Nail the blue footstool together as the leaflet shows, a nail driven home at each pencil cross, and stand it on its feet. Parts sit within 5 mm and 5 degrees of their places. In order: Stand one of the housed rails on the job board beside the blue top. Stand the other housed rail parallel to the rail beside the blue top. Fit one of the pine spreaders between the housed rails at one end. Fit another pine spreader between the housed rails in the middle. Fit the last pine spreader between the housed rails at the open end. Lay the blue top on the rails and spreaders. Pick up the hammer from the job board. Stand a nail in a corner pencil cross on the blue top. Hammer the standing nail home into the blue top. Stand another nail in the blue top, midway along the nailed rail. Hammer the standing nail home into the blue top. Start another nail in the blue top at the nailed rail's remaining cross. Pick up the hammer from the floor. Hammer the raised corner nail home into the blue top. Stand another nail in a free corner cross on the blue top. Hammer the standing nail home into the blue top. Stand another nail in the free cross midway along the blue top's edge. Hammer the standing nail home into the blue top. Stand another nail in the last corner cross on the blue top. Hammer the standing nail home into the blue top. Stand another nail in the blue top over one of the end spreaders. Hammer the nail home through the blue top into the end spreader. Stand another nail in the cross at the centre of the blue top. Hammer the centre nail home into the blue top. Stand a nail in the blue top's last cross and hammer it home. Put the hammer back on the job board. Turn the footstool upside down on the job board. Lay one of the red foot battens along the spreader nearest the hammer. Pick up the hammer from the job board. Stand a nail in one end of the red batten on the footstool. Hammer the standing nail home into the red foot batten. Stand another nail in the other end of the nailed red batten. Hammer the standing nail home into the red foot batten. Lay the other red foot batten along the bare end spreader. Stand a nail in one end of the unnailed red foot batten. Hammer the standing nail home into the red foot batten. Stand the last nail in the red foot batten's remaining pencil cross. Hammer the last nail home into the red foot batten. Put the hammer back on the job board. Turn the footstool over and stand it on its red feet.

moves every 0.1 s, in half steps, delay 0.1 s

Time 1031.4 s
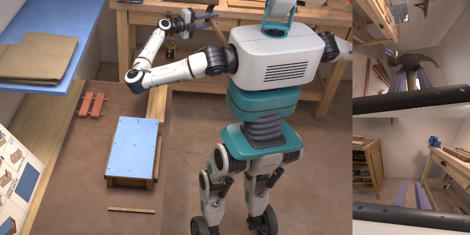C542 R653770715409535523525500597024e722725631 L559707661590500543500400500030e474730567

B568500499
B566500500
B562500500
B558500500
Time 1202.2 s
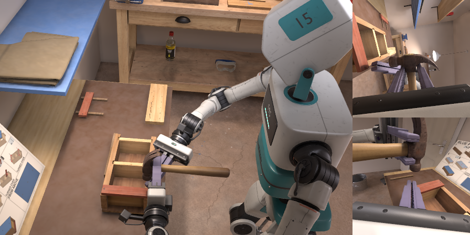C542 R493751442449533421416500554003e562751559 L499725446498500600500400500033e571739360

R501522504
R501524504
R501524502503500497505
R501526502
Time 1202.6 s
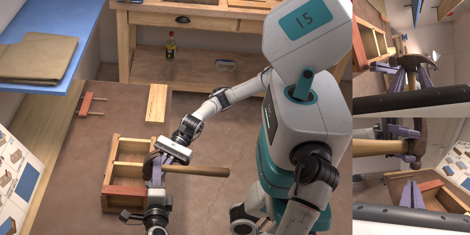C542 R493752442449532420416500554004e563752559 L499725446498500600500400500033e571739360

R501524502503500497505
R500518500504500499505
R500514500
hold
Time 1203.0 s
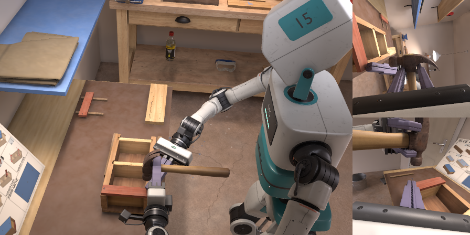C542 R493755443449533421416499554002e564752559 L499725446498500600500400500033e571739360

hold
hold
hold
L503442489518500517500
L507394481533500531500
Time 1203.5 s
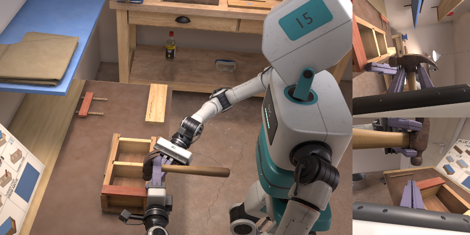C542 R493755442449533421416499554002e564752559 L499720446498495600505400495033e571740361

L506420486524500522500
L499496498504500501500
L485640517470500464500e506496492
L479728526448500441500e498492494
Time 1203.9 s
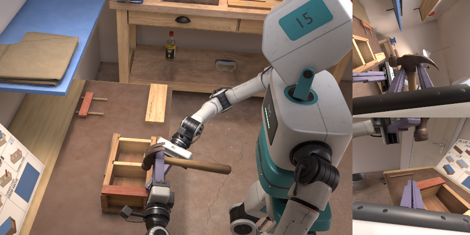C542 R493755442449533421416499554002e564752559 L499723446498495600503400496033e571741361

L495548504490500488500e503498497
L514328479537498545500e504502499
L518318477539498544500
L508452493510500512500
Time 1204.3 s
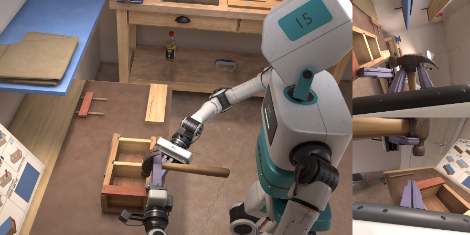C542 R493755442449533421416499554002e564752559 L500712444499487599513402487032e571741361

L484636516472500465500
L477728526450500442500e494496502
L495546504492500488500e499496498
L514338479534498542500e503498497
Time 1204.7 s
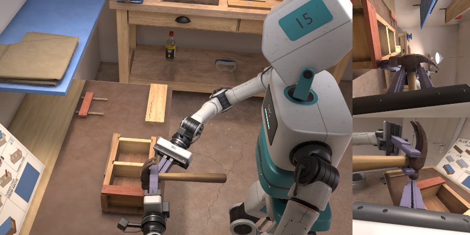C542 R493755443449533420416499554002e564752559 L498734447498502600494400502032e572742361

L512376486522500529500e502494493
L501530504487500492500e499490492
L492572509484500482500
L497528503
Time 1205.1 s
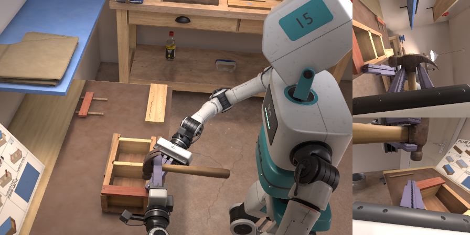C542 R493755443449533421416499554002e564752559 L499726446498499600501400499032e572740360

hold
L500498500
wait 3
L497500499
hold
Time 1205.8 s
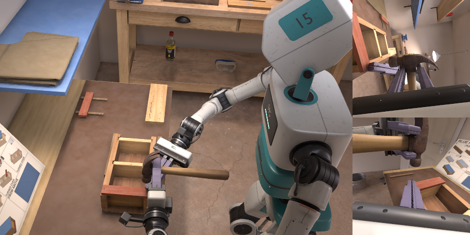C542 R493755443449533421416499554002e564752559 L499726446498500600500400500032e572740360

hold
L500498500
hold
L503466497513500507500
L510410491532502521500
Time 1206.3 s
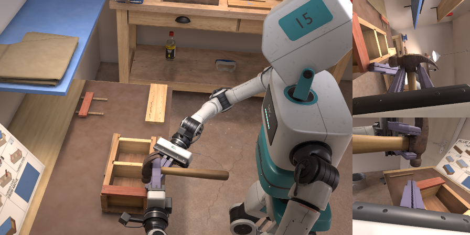C542 R493755443449533421416499554002e564752559 L499724446498496600502400496032e572741361

L511402488535502525500e496534533
L506446494519500513500e498526526
L492566509488500483500e507508502
L477716526453500444500e506494492
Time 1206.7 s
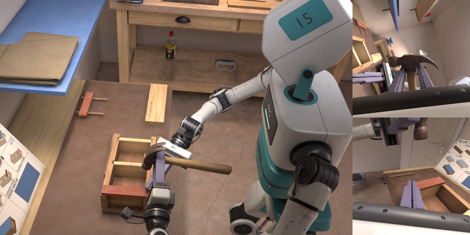C542 R493755443449533421416499554002e564752559 L500717445499486599508401486032e572745364

L485662517466500458500
L509410489520500523500
L517316476538498547500
L513368481527500531500
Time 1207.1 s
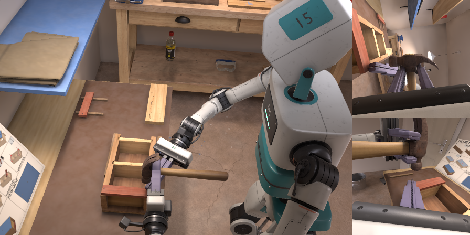C542 R493755443449533421416499554002e564752559 L500716445499485599509402485032e572746365

L495546506492500488500e503498495
L477714526455500445500e505494490
L486660517466500460500
L508406487521500525500
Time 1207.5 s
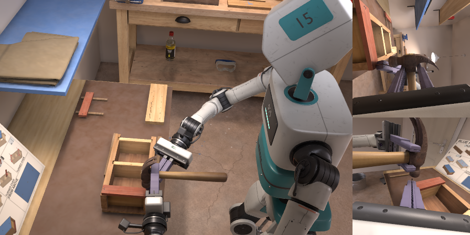C542 R493755443449533421416499554002e564752559 L498736447498499600491400499032e572745364

L514346479527498540500
L506454494495500510500
L496562508476500484500e500480481
L493548504486500488500
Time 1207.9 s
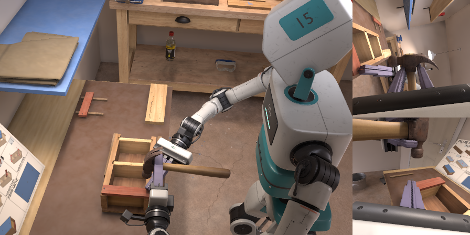C542 R493755442449533421416499554002e564752559 L499726446498498600501400498032e572743362

hold
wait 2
L500498500
R500500500500500500500
hold
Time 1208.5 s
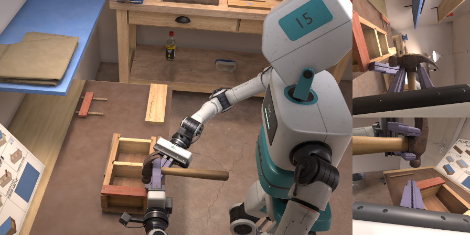C542 R493755442449533421416499554002e564752559 L499727446498500600500400500032e572742362

hold
hold
R500500500500500500512
hold
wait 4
